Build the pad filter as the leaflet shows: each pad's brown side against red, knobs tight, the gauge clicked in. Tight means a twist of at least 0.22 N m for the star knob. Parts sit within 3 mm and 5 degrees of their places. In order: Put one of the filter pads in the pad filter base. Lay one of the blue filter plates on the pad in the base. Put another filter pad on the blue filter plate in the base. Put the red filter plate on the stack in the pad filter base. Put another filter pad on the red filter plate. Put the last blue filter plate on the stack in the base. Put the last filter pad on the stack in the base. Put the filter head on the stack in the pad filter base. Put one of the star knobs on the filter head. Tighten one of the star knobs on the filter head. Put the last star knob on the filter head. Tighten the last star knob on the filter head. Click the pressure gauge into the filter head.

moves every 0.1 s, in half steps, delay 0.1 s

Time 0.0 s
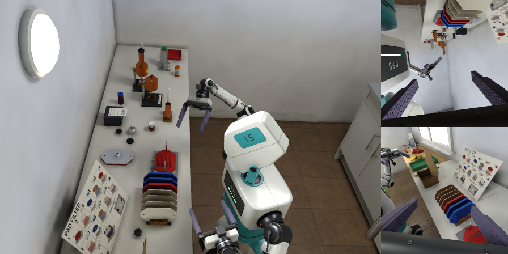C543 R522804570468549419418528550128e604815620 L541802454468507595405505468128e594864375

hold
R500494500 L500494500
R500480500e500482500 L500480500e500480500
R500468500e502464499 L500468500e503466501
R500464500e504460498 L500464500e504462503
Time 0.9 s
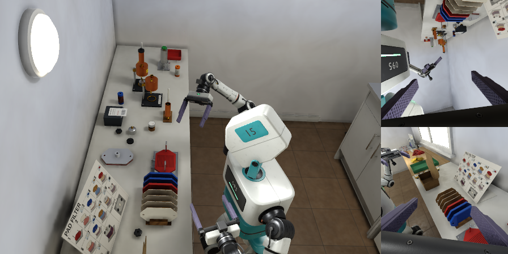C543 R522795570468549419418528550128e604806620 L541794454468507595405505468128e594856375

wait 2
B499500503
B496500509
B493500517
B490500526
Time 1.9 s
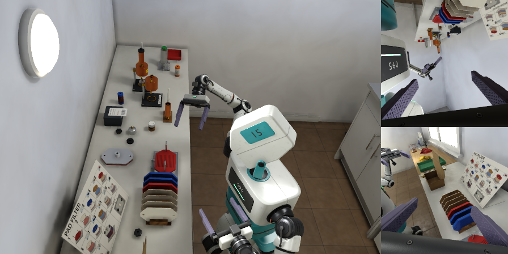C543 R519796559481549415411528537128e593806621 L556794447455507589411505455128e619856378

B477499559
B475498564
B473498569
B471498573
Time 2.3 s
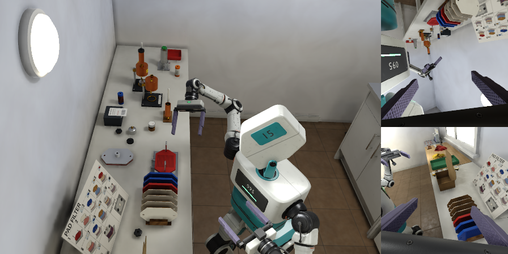C543 R518795547495550413407528522128e579806620 L573794443441507580420505440128e652856386

B470498576
R500498500 L502498500 B469498579
B468498581
R500500500 L500500500 B467498582
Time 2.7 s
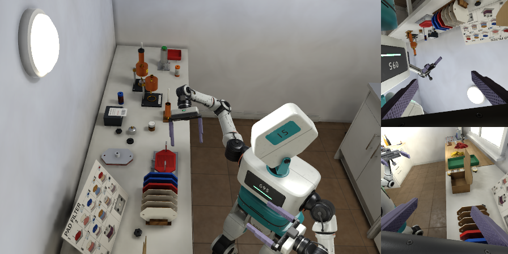C543 R520795529516549415404528499128e561806615 L598793441423507564436505423128e689856405

B467497582
B468497581
B469498580
B469498579
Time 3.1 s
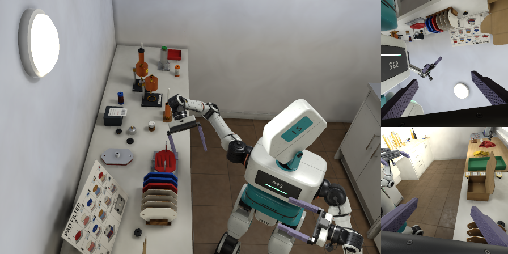C543 R528795511539549422408528472128e546806605 L628794448409507540460505408128e721856434

B470498576
B471498572
B473498568
B475498564
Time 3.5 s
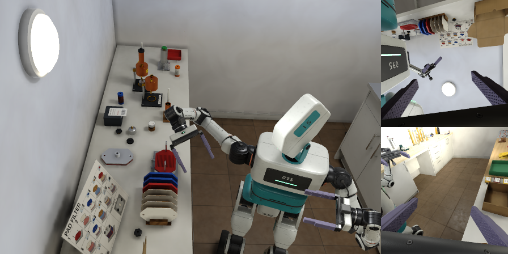C543 R538795498555549433417528452128e534806594 L649794458402507519482505402128e743856466

B477499558
B480499552
B482499546
B485499539
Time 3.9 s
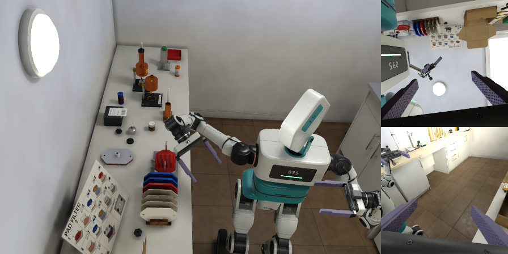C543 R547795489565550443426528439128e527806584 L663794469400507502498505400128e754856492

L497500500 B487500531
R499500501 B490500524
B494500517
B497500509
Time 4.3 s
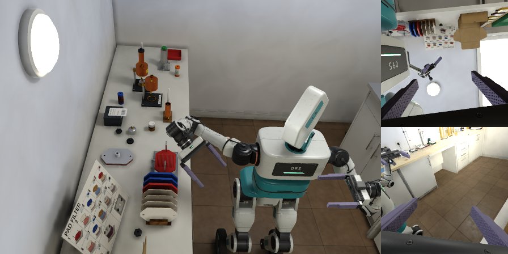C543 R551795487569549448430528434128e524806579 L668794475400507495505505400128e758856505

B497500500
B491500489
B480501479
R497500505 B469501468
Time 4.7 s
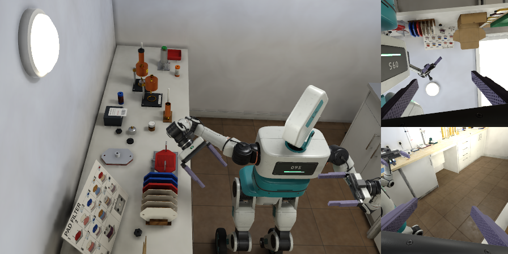C543 R549796493568550446429529436128e525806586 L666794478400507497503506400128e756856506

L498498504 B460501459
B452502450
B446503443
R502498504 B440504437
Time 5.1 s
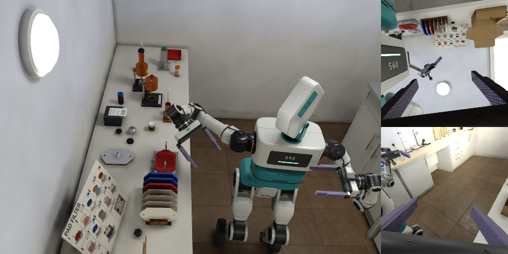C543 R543796523561549438421529445128e532806624 L657794493401507510490505401128e749856511

B436504433
B434504430
B434504429
L500500500500500500500 B434504430
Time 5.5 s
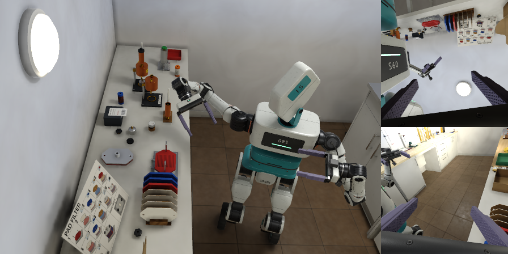C543 R541795581545549425411528465128e552806676 L645793525406507533467505406128e739856519

B437504433
B441504438
B447503444
L501502496 B454502451
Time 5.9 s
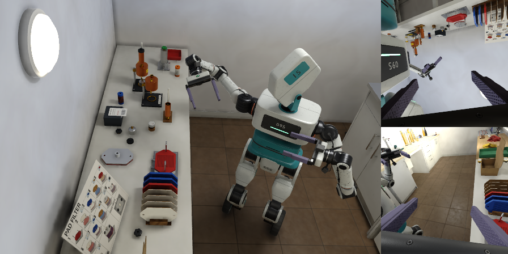C543 R549795623531549419406528481128e579806719 L642793550413507549452505413128e733855528

B463502460
B472501470
B482500480
R499500496 B492500491
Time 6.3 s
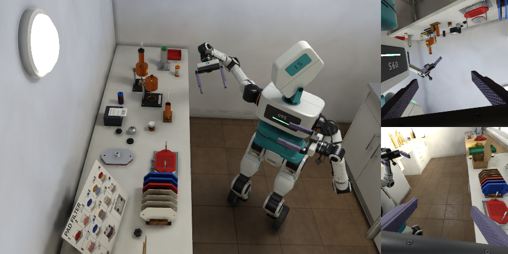C543 R558795648522549416404528492128e596806738 L642794566419507558442505419128e730856533

L500500498 B500500494
R499502494 B505500487
B509500475
R498500502 L498500502 B513500464
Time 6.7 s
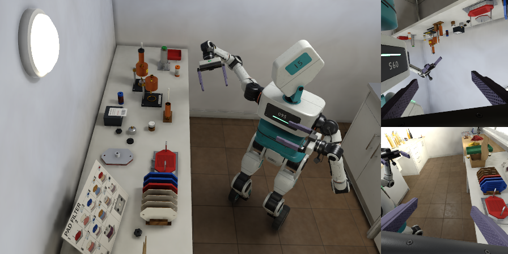C543 R558795652519549415404528495128e599806740 L639794566421507561439505421128e725856530

R500500502 B516499454
B519499445
R500500502 B522498438
L498500500 B524498432
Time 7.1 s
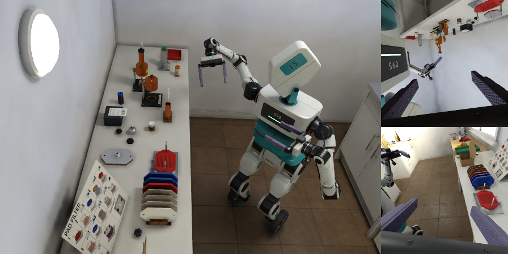C543 R557795663506549413405528510128e611806744 L624793567431507572428505431128e701856517

B525498427
R500500502 B526498424
B527498423
B527498423
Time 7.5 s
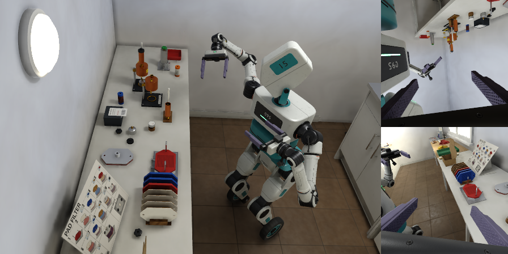C543 R558795681486549414409528531128e629806747 L601793571449507586414505449128e664855505

B526499425
B525499430
B523499436
B520498443
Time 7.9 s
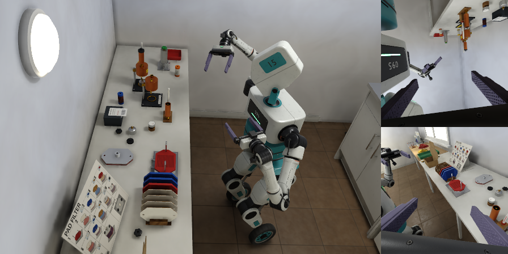C543 R563795699466549420420528552128e646806746 L578794582472507596404505471128e628855502

B517499451
R500500500 B514499460
B510500470
R499500498 L502500499 B506500482
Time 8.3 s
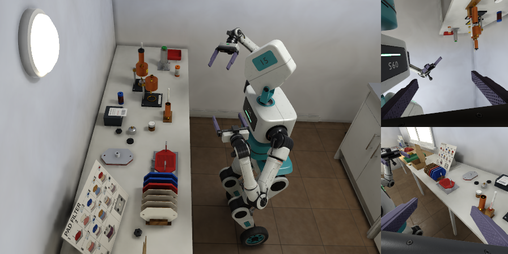C543 R567795707456549425427528562128e656806744 L568794590484507599401505484128e607855504

B502500493
R499500498
hold
L499500498
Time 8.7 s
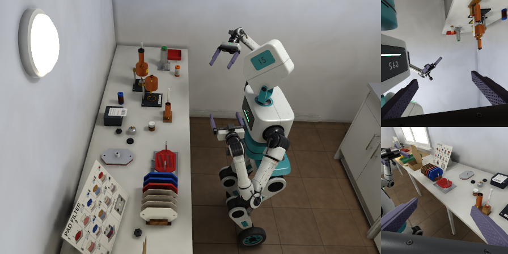C543 R568795708455549426427528563128e657806744 L567794591485507599401505485128e605856504

hold
hold
hold
E507499
E526495
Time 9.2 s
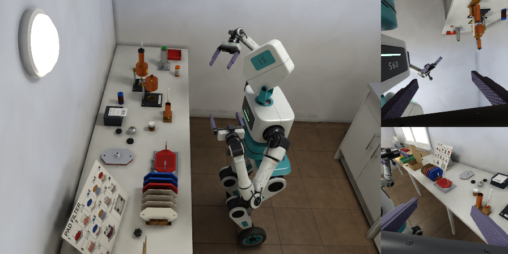C543 R568795708455549426427528563128e657806744 L567794590485507599401505485128e605856504

E555489
E588483
E617477
E638473
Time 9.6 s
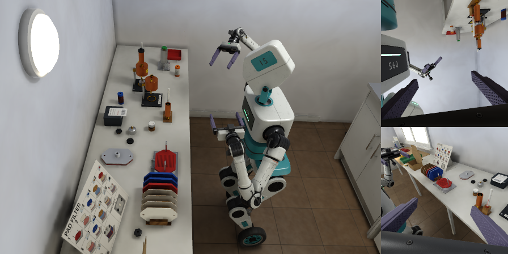C543 R568795708455549426427528563128e657806744 L567794590485507599401505485128e605856504

E649471
E651471
E641473
E622477
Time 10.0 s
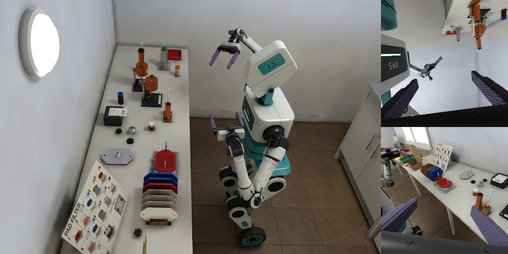C543 R568795708455549426428528563128e657806744 L567794590485507599401505485128e605856504

E594482
E560488
hold
hold
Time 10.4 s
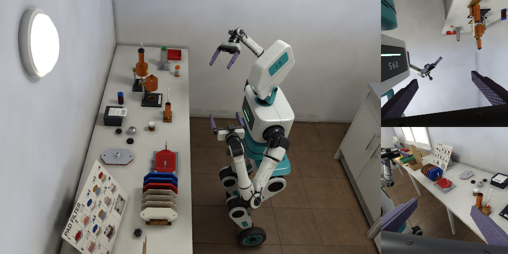C543 R568795708455549426428528563128e657806744 L567794590485507599401505485128e605856504

hold
hold
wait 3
L502498501
L503494503503502497500
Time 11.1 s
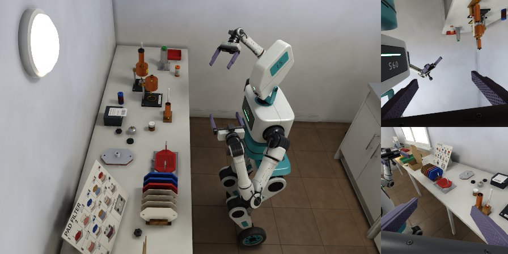C543 R568795708455549426428528563128e657806744 L567793590485507599401505485128e605855504

L509488505506506492500
L515480507509508489500e498496496
L522472511513512485500e501492493
L527464512517514480500e500492494
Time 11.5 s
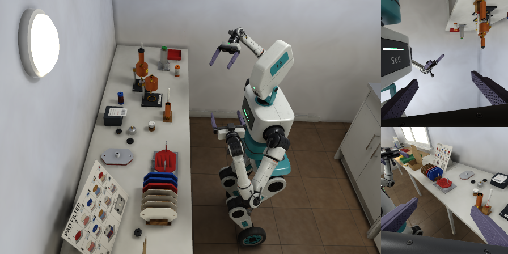C543 R568795708455549426427528563128e657806744 L570789592492501600401514492128e605854504

L528456510519518474500e497492495
L532450509521522468500e494490495
L532440506524524462500e494490492
L528432500526526457500e494488492
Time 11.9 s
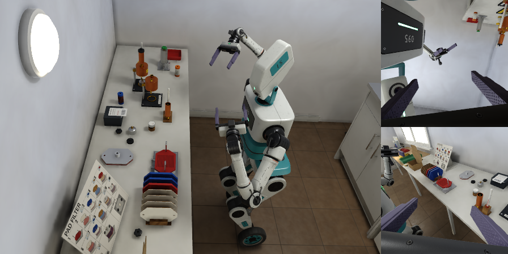C543 R568795708455549426428528563128e657806744 L576780594504488599406534508128e603852502

L522426495527528449500e494486492
L515422489528530442500e495486493
L503420484528532435500e496486492
L485420480528534429500e495484491
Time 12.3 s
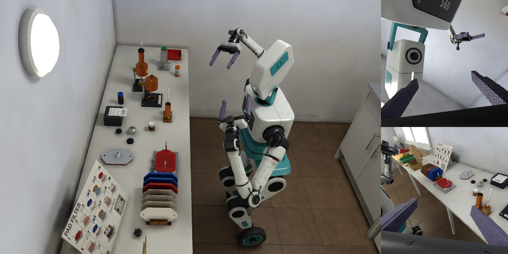C543 R568795708455549426427528563128e657806744 L581763592516464592432563536128e602848500

L468420476527536424500e493482489
L448426475528538417500e495480491
L425438474526538410500e496480489
L403454476524538406500e496478489
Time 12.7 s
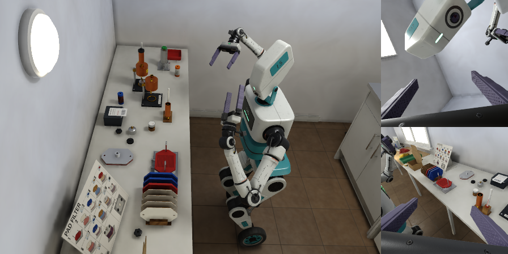C543 R568795708455549426427528563128e657806744 L569745587506436576501576564128e601843498

L386474480524538400500e498480490
L370498487525538396500e499476489
L360526492525536393500
L354556500523534389500
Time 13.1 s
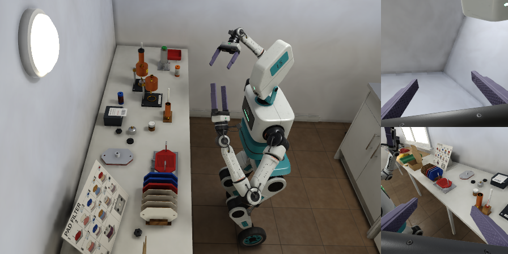C543 R568795708455549426428528563128e657806744 L541744584472430566568535565128e600838496

L351588503521528385500
L348618498518516385500e499470486
L353634479507496399500e495472491
L367630456492478420500e491476495
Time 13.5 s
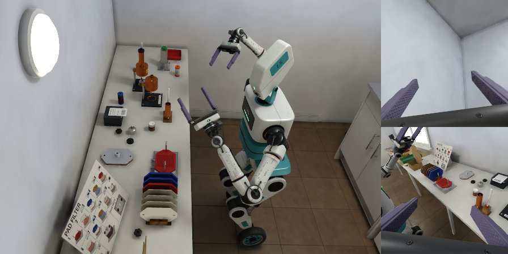C543 R568795708455549426428528563128e657806744 L512765583437457564577468555128e599832493

L385614432476466441500e487476500
L401602412466462453500e485478503
L419594401461464459500e485478503
L440590397461468459500e483478504
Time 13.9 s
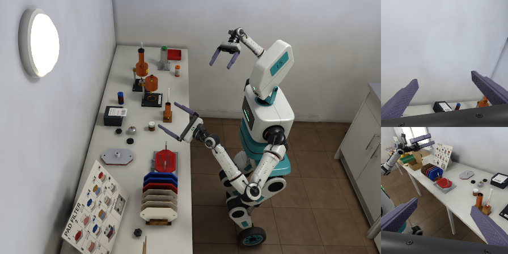C543 R568795708455549426428528563128e657806744 L486792565411505546539455580128e596827493

L460586398464472459500e483480504
L480582402465478458500e486482504
L498576407468482457500e486480504
L511568412471484460500e486476504
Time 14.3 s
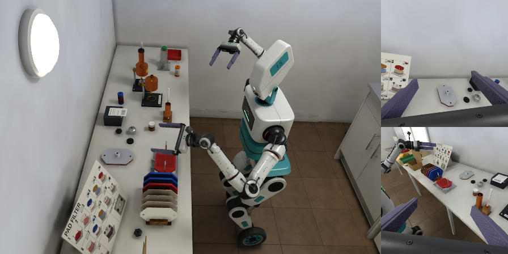C543 R567795708455549426428528563128e657806744 L481808546412538527515469594128e593823494

L522564421474488460500e489482504
L532556430477492459500e488482505
L539546438481494460500e488482505
L543538445484496463500e488480505
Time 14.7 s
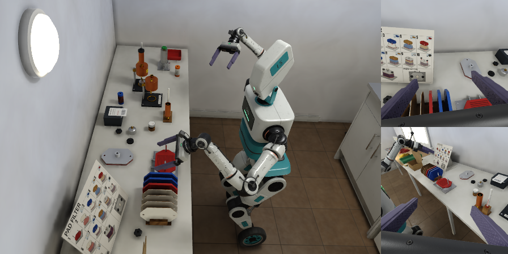C543 R568795708455549426428528563128e657806744 L488822527429569509499486599128e591819495

L544532454486498467500e492484504
L543526461489498470500e491486505
L542520465489500473500e491486505
L539514472492500475500e495488503
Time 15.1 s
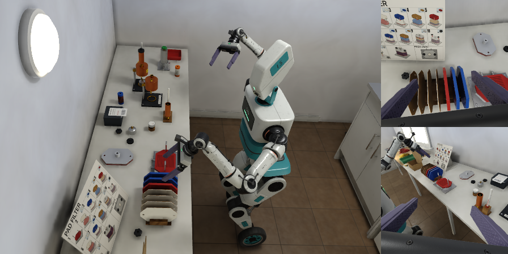C543 R567795708455549426428528563128e657806744 L497828518446584502497496600128e590816496

L534512479495500481500e496490502
L528508485496502483500e495494503
L522504487497502487500
L515502492498500493500
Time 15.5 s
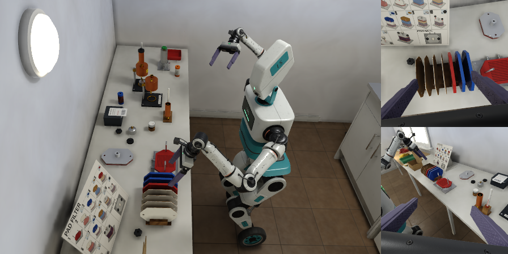C543 R568795708455549426428528563128e657806744 L503829515457590500497499600128e589814496

L508502496498500496500
hold
hold
hold
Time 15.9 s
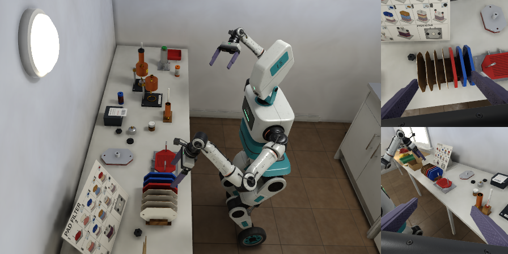C543 R568795708455549426428528563128e657806744 L505830514459591499498500600128e589814496

L493518499500500500460
L484538500500500500460
L480548499500500500460
L480546499500500500460
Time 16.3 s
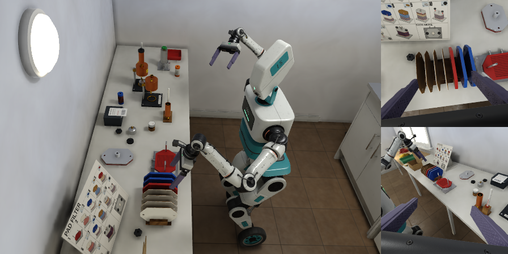C543 R567795708455549426428528563128e657806744 L502836514459591499498500600103e589817496

L480546499500500500460
L480548499500500500460
L479548500500500500460
L479548500500498500460
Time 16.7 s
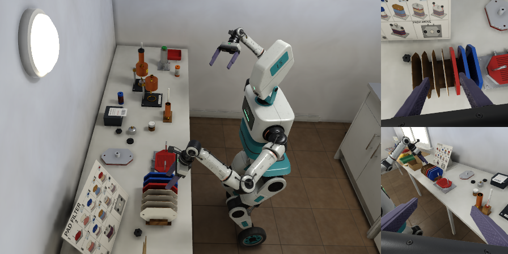C543 R568795708455549426428528563128e657806744 L497847514460592499498500600042e588821498

L480546499
L480548499
L476552498
L474558499
